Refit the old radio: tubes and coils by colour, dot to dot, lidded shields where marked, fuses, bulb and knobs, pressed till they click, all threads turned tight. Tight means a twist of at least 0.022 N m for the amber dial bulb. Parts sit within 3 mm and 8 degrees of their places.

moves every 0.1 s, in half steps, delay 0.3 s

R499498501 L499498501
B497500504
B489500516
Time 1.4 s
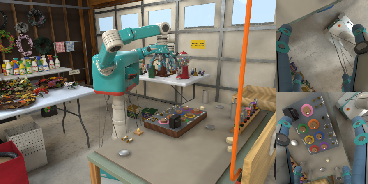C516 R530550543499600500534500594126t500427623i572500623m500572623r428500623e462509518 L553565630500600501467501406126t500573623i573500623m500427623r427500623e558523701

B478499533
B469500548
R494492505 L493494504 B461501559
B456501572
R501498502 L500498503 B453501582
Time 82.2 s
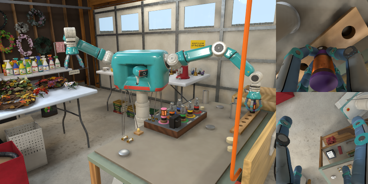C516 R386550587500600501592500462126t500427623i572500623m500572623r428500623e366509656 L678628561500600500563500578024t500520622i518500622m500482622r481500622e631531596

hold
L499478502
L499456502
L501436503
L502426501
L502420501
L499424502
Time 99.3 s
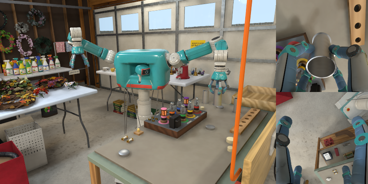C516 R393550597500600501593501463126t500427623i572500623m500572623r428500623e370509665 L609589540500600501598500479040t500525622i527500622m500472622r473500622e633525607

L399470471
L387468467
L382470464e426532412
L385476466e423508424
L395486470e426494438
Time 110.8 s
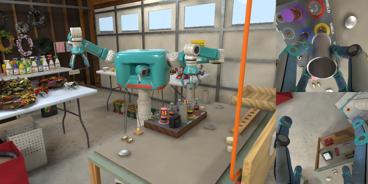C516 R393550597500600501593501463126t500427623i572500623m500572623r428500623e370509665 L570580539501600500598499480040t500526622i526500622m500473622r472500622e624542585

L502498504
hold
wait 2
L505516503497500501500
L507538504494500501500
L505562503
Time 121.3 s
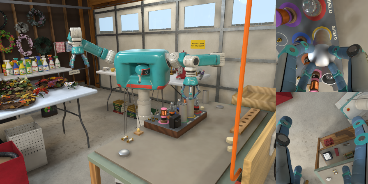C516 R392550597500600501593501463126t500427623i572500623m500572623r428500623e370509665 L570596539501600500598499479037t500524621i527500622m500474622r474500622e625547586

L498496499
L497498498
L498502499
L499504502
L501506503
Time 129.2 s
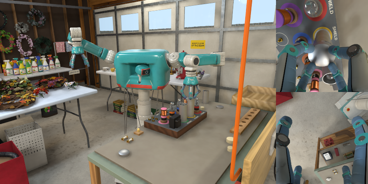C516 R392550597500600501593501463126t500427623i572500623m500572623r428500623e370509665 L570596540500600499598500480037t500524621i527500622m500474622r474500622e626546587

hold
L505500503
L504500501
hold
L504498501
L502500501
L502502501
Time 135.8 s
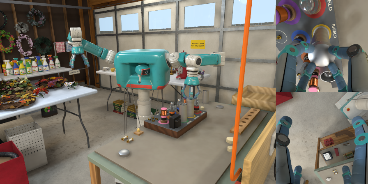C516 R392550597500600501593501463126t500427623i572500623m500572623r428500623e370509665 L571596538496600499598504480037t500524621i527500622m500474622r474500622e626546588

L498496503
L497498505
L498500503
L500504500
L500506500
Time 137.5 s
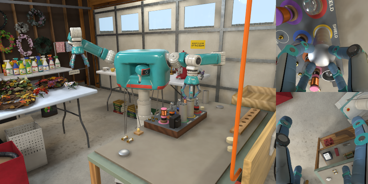C516 R393550597500600501593501463126t500427623i572500623m500572623r428500623e370509665 L570595539495600499598504480037t500524621i527500622m500474622r474500622e627545588

L500502500
L500502500
L501504503
L501504503
L501504503
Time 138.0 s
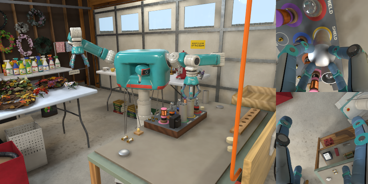C516 R393550597500600501593501463126t500427623i572500623m500572623r428500623e370509665 L571595539500600502598500480037t500524621i527500622m500474622r474500622e625547586

L502504501
hold
hold
hold
L500504500
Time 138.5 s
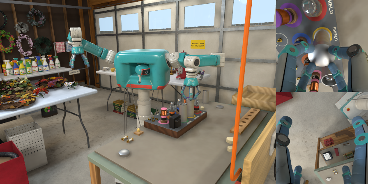C516 R392550597500600501593501463126t500427623i572500623m500572623r428500623e370509665 L571597539500600502598500480037t500524621i527500622m500474622r474500622e625547586

L500512500
L501518503
L501520503
L502524501503500499500
L502526501
L502520501
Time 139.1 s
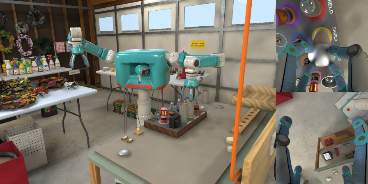C516 R392550597500600501593501463126t500427623i572500623m500572623r428500623e370509665 L571598539500600501598500480037t500524621i527500622m500474622r474500622e625548586

L502514501
L502508501
L502502501
hold
hold
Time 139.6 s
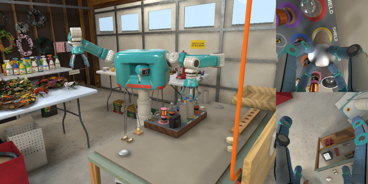C516 R392550597500600501593501463126t500427623i572500623m500572623r428500623e370509665 L570599539500600501598500480037t500524621i527500622m500474622r474500622e625548586

L501500503
hold
Li465500479r533500480
Lt500486494i474500487m500525487r525500488
Lt500502500i494500497m500505497r505500498
L501498503t500513502i510500501m500490501r490500501
L501496503t500515502i512500501m500487501r487500501
Lt500514502i513500501m500485501r485500502
L502492501t500505500i506500500m500493500r492500500
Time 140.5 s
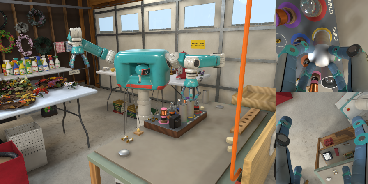C516 R392550597500600501593501463126t500427623i572500623m500572623r428500623e370509665 L571598539500600501598500480037t500524621i527500622m500474622r474500622e625548586

L502476501m500498500r498500500
L502458501t500499500
L499448502
L499450502
L500468500
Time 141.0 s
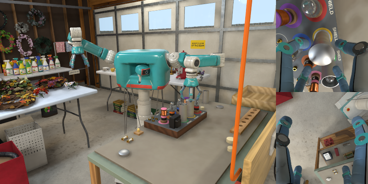C516 R393550597500600501593501463126t500427623i572500623m500572623r428500623e370509665 L571597539500600502598500480066t500539623i539500623m500461623r460500623e625547586

hold
hold
L501498503
B500500501
B497500509
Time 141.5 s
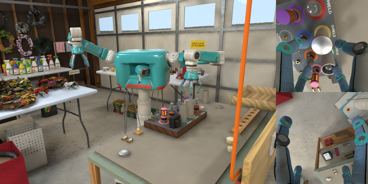C516 R393550597500600501593501463126t500427623i572500623m500572623r428500623e370509665 L571588539501600502598500480064t500539623i539500623m500461623r461500623e624544585

B491500525
L504498505 B485500543
R505494506 B481501556
L502496504 B478502566
R501500496 L501498498 B477503574
B478504577
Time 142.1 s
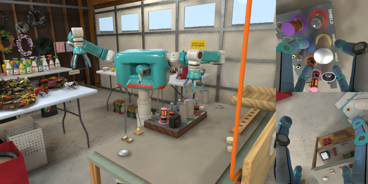C516 R397550594500600501595501469126t500427623i572500623m500572623r428500623e371509660 L579588547501600502599500486064t500539623i539500623m500461623r461500623e630544597

L501498501 B480506573
B485507564
L499498499 B491509551
hold
R499500498 L498500497
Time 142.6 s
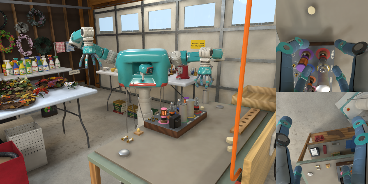C516 R415550587499600501599501487126t500427623i572500623m500572623r428500623e377509647 L602588575500600502600500504064t500539623i539500623m500461623r461500623e643544633

R494498502 L495498496
R496496505
hold
hold
hold
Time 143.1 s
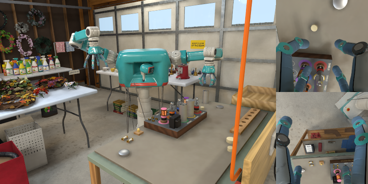C516 R424551581499600501600501496126t500427623i572500623m500572623r428500623e381509638 L611588585500600502599500513064t500539623i539500623m500461623r461500623e647544647

L504504519t500501500i501500500m500499500r499500500 B500500500
L511512542500502500500
L520522570497504500500
L527534592497506500500
L533540608499506498500
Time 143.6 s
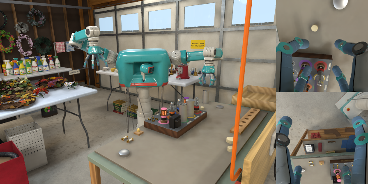C516 R424550581499600501600501496126t500427623i572500623m500572623r428500623e381509639 L611588587500600502599500513065t500539623i539500623m500461623r461500623e647544649

L534542615499506498500
L531540612500506500500e449378581
L530536600498506501500e450410563
L524528575
L517518550
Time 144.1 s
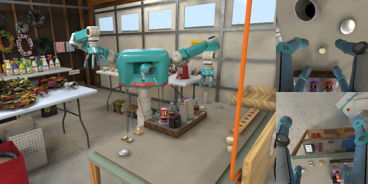C516 R424550582499600501600501496126t500427623i572500623m500572623r428500623e381509638 L619598612501600501600499509066t500540623i539500623m500460623r460500623e646520674

L509508526
hold
hold
hold
hold
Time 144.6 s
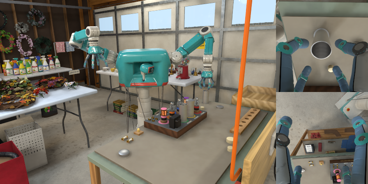C516 R424550582499600501600501496126t500427623i572500623m500572623r428500623e381509638 L624605630500600500600500506066t500540623i540500623m500460623r460500623e637505684

hold
L500498500
hold
hold
L500510500t500496500i496500500m500504500r504500500
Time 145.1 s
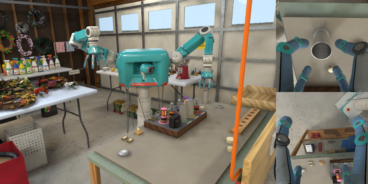C516 R424550582499600501600501496126t500427623i572500623m500572623r428500623e381509638 L624605630500600500600500506066t500540623i540500623m500460623r460500623e637505684

L500524500t500495500i495500500m500505500r505500500
L498540501t500495500i495500500
L497548500t500495500i495500500m500505500r505500500
L497542500t500495500i495500500m500505500r505500500
L498530501t500495500i495500500m500505500
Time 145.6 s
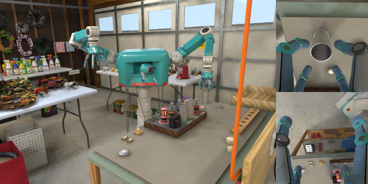C516 R424550582499600501600501496126t500427623i572500623m500572623r428500623e381509638 L624607629500600500600500506063t500538623i538500623m500462623r462500623e638507682

L498514501t500495500i495500500m500505500r504500500
Lt500495500i495500500m500505500r504500500
Lt500495500i495500500m500505500r504500500
Lt500500499i501500500m500499500r504500500
L498496501t500498499i498500499m500502499r501500500
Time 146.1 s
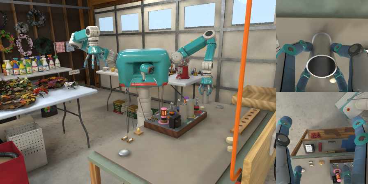C516 R424550582499600501600501496126t500427623i572500623m500572623r428500623e381509638 L623617629500600500600500506046t500529623i530500623m500470623r469500623e642513678

L494482492t500491497i489500496m500511496r509500497
L489466478t500485495i479500492m500521492r518500493
L474450452t500481492i474500489m500526489r524500489
L459440426
L451436409i476500489
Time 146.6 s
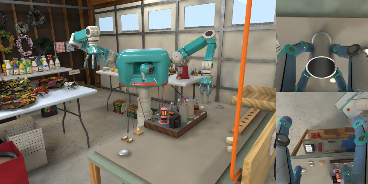C516 R424550582499600501600501496126t500427623i572500623m500572623r428500623e381509638 L623616629500600500600500506043t500527623i528500623m500471623r472500623e642513678

L448438401
L448440401
L450444407e503600398
L458454424e486570405
L463462438e477548417
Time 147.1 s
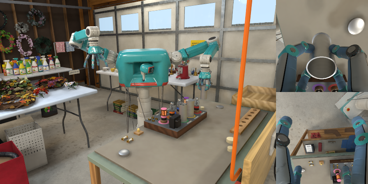C516 R424550582499600501600501496126t500427623i572500623m500572623r428500623e381509638 L614603611500600500600500506040t500526623i527500623m500472623r473500622e649529668

L462460433e467534417
L457456420e456520405
L449452406e444496399
Re500498500 L445450396501500502500e432472403
Re500500500 L446454398e427462413
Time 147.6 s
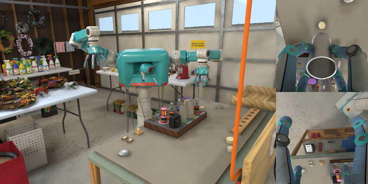C516 R424550582499600501600501496126t500427623i572500623m500572623r428500623e381509638 L601589587500600500600500506040t500526623i527500623m500472623r473500622e645547643

L449466408e427466427
L463488435497500500500e448474454
L480506460
L494510485
hold
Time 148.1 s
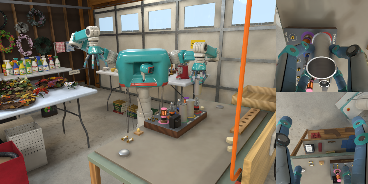C516 R424550582499600501600501496126t500427623i572500623m500572623r428500623e381509638 L588579563500600501600500506040t500526623i527500623m500472623r473500622e627542618

hold
hold
hold
hold
L500496503
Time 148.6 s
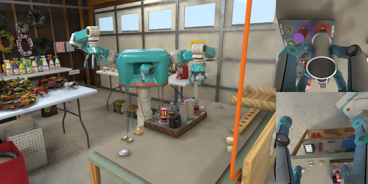C516 R424550582499600501600501496126t500427623i572500623m500572623r428500623e381509638 L584580555500600500600500506040t500526623i527500623m500472623r473500622e623541615

hold
hold
hold
L504508502
L507522502497500500500
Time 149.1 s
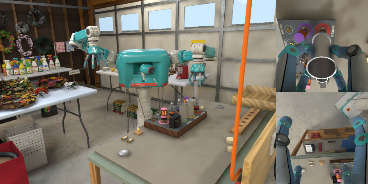C516 R424550582499600501600501496126t500427623i572500623m500572623r428500623e381509638 L584580555500600500600500506040t500526623i527500623m500472623r473500622e623541615

L507542502
L503556500
L500564500
L498560501
L500548503
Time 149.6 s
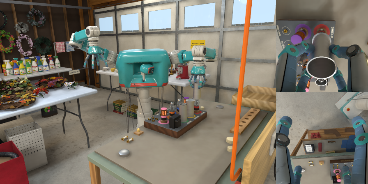C516 R424550582499600501600501496126t500427623i572500623m500572623r428500623e381509638 L585585555500600499600500506040t500526623i527500623m500472623r473500622e624543616

L501532502
L500514503
hold
hold
L501496502
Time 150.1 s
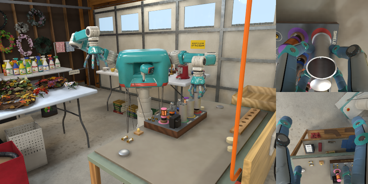C516 R424550582499600501600501496126t500427623i572500623m500572623r428500623e381509638 L585600555500600499600500506040t500526623i527500623m500472623r473500622e625549616

L501498502
L500502500
L498508501
L498514501
L500518503
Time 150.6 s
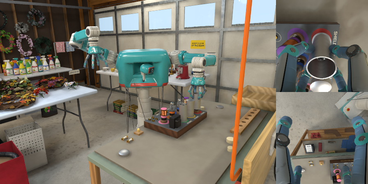C516 R424550582499600501600501496126t500427623i572500623m500572623r428500623e381509638 L585600555500600499600500506040t500526623i527500623m500472623r473500622e625550616

L501518502
L501516502
L498512501
L500508503
L501502502
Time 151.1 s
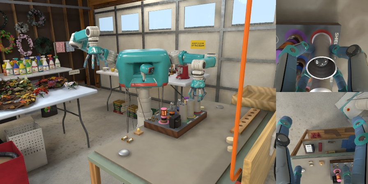C516 R424550582499600501600501496126t500427623i572500623m500572623r428500623e381509638 L585604555500600499600500506040t500526623i527500623m500472623r473500622e625552616

hold
L501502502
hold
Lt500487495i482499493m501519493r518499493
Lt500496498i493500498m500507498r506500498
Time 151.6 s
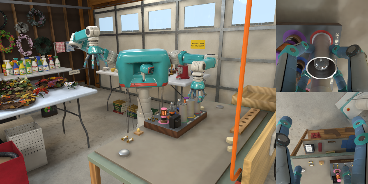C516 R424550582499600501600501496126t500427623i572500623m500572623r428500623e381509638 L585607555500600499600500506040t500526623i527500622m500472622r473500622e625553616

L501500502t500501500i501500500m500499500r499500500
Lt500502500i502500500m500498500r498500500
L501496502t500503500i503500500m500497500r497500500
L500482503t500504500i504500500m500496500r496500500
L500460503t500512500i512500500m500488500r488500500
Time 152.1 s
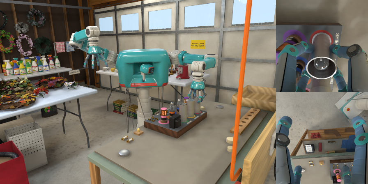C516 R424550582499600501600501496126t500427623i572500623m500572623r428500623e381509638 L585607555500600499600500505043t500527623i528500623m500471623r472500622e625553616

L500426503t500515500i514500500m500487500r486500500
L505404506
L528410524m500494500r493500500
L554438545i503500500
L574490559
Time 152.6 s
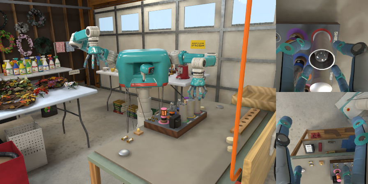C516 R424550582499600501600501496126t500427623i572500623m500572623r428500623e381509638 L585599555500600499600500506065t500539623i538500623m500461623r462500623e625549616

L583538567
L585562569
L583566567
L583566567
L583564567
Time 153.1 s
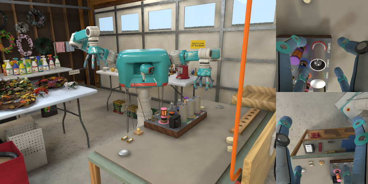C516 R424550582499600501600501496126t500427623i572500623m500572623r428500623e381509638 L600590567500600499600500506076t500545623i545500623m500455623r455500623e637543629

L586564568502500499500
L585564566
L578560564
L572556559
L555540544
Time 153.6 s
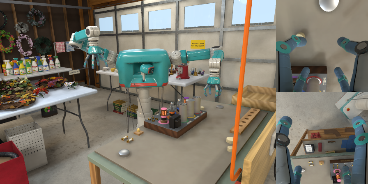C516 R424550582499600501600501496126t500427623i572500623m500572623r428500623e381509638 L622609585500600500600500506076t500545623i545500623m500455623r455500623e648541652

L537526530
L516512515
hold
hold
hold
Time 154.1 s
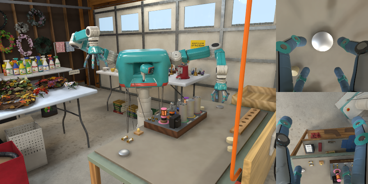C516 R424550582499600501600501496126t500427623i572500623m500572623r428500623e381509638 L639622598500600500600500506076t500545623i545500623m500455623r455500623e650537663

hold
hold
L500498500
hold
L500498500
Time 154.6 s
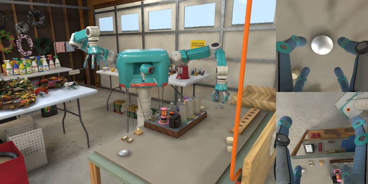C516 R424550582499600501600501496126t500427623i572500623m500572623r428500623e381509638 L639622598500600500600500506076t500545623i545500623m500455623r455500623e650537663

hold
hold
L500508503t500496500i496500500m500504500r504500500
L501520504t500495500i495500500m500505500r505500500
L504536505t500495500i495500500m500505500
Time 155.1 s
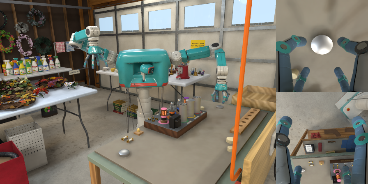C516 R424550582499600501600501496126t500427623i572500623m500572623r428500623e381509638 L639622598500600500600500506076t500545623i545500623m500455623r455500623e650537663

L502544503t500495500i495500500m500505500r505500500
L501540502t500495500i495500500m500505500r505500500
L500526500t500495500i495500500m500505500
L500512503t500495500i495500500m500505500r505500500
L500502503t500495500i495500500m500505500r504500500
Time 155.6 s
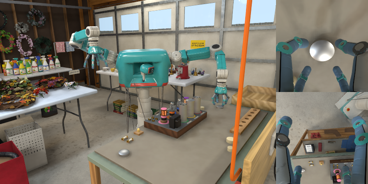C516 R424550582499600501600501496126t500427623i572500623m500572623r428500623e381509638 L640630599500600500600500506066t500539623i540500623m500460623r460500623e650541661

Lt500495500i495500500m500505500r504500500
Lt500495500i495500500m500505500r504500500
Lt500495500i495500500m500505500r504500500
Lt500501500i498500500m500499500r504500500
L500494500t500495498i493500498m500508498r506500499
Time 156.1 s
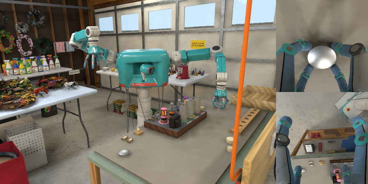C516 R424550582499600501600501496126t500427623i572500623m500572623r428500623e381509638 L640634599500600500600500506051t500531623i532500623m500467623r466500623e650543660

L497478500t500484494i478500491m500524491r521500492
L490456493t500474488i465500482m500536482r534500483
L466430475t500472485i462500477m500539477r537500478
L442416456i463500478r537500479e494490475
L424416442t500473486m500538478e490500457
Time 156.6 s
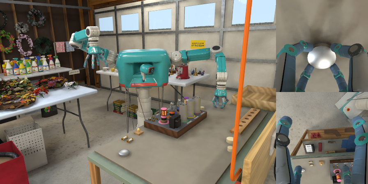C516 R424550582499600501600501496126t500427623i572500623m500572623r428500623e381509638 L639632599500600500600500506047t500529623i529500623m500469623r469500623e650542661

L414422432
L415432434
L419442439
L430452447
L437460453
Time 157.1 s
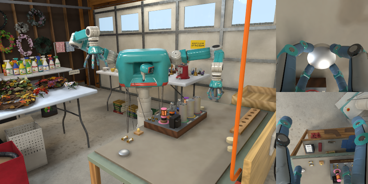C516 R424550582499600501600501496126t500427623i572500623m500572623r428500623e381509638 L624612586500600500600500506045t500528622i529500622m500470623r470500622e648541652

L429456446
L415450434
L406452428
L408464431
L434488449
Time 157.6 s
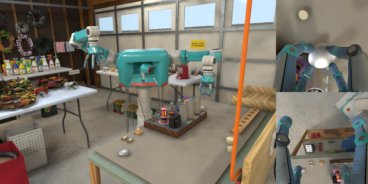C516 R424550582499600501600501496126t500427623i572500623m500572623r428500623e381509638 L604600571501600500600499506040t500524621i527500622m500471622r472500622e640545634

L462508473
L484512489
L496502498500500503500
hold
hold
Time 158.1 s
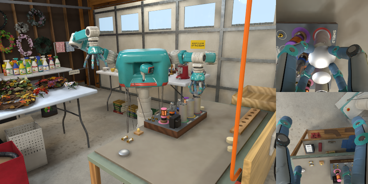C516 R424550582499600501600501496126t500427623i572500623m500572623r428500623e381509638 L585594555501600500600499506040t500524621i527500622m500471622r472500622e624547616

hold
hold
hold
L502498503
hold
hold
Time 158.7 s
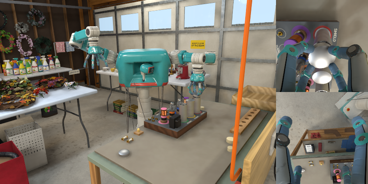C516 R424550582499600501600501496126t500427623i572500623m500572623r428500623e381509638 L584594555500600500600500506040t500524621i527500622m500471622r472500622e624548615

hold
L502498499
L503500498
L503502498
L500506500
L500510503
